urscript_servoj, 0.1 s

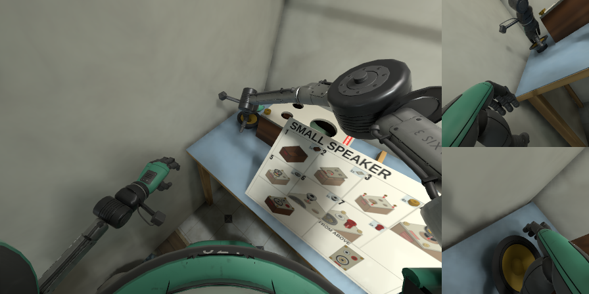R joints 89 7 -132 51 68 -47 94, 655 -130 26, 0 -1 -100, 90 -43 0, 96, tips 15 -36 106, 21 130 107, 4 131 108, -13 131 104, -31 125 84. L joints -31 35 -8 127 13 -23 10, 369 166 37, 39 -15 -91, -84 35 -41, 46, tips 15 -17 124, 21 -77 125, 4 -77 125, -13 -77 121, -27 -79 109. Torso joints 303. Base. Head 0 50. Camera 107 -10 572, 59 1 -81, 0 -100 -1
servoj([1.5501, 0.1281, -2.2977, 0.8936, 1.1815, -0.8279, 1.6357]) # right
rq_move(0) # right
set_thumb([0.015, -0.036, 0.106]) # right
set_index([0.021, 0.130, 0.107]) # right
set_middle([0.004, 0.131, 0.108]) # right
set_ring([-0.013, 0.131, 0.104]) # right
set_little([-0.031, 0.125, 0.084]) # right
servoj([-0.5407, 0.6033, -0.1451, 2.2124, 0.2346, -0.3977, 0.1736]) # left
rq_move(134) # left
set_thumb([0.015, -0.017, 0.124]) # left
set_index([0.021, -0.077, 0.125]) # left
set_middle([0.004, -0.077, 0.125]) # left
set_ring([-0.013, -0.077, 0.121]) # left
set_little([-0.027, -0.079, 0.109]) # left
set_torso([0.303])
set_base([0.000, 0.000, 0.0000])
set_head([-0.0015, 0.8720])

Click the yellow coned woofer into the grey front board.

servoj([1.5395, 0.1302, -2.2819, 0.8852, 1.1678, -0.8316, 1.6303]) # right
set_index([0.021, 0.131, 0.107]) # right
set_ring([-0.013, 0.131, 0.105]) # right
set_little([-0.031, 0.125, 0.083]) # right
servoj([-0.5416, 0.6036, -0.1441, 2.2139, 0.2348, -0.3982, 0.1739]) # left
rq_move(133) # left
set_index([0.021, -0.078, 0.126]) # left
set_middle([0.004, -0.078, 0.125]) # left
set_little([-0.028, -0.079, 0.109]) # left
set_base([0.000, 0.000, -0.0001])
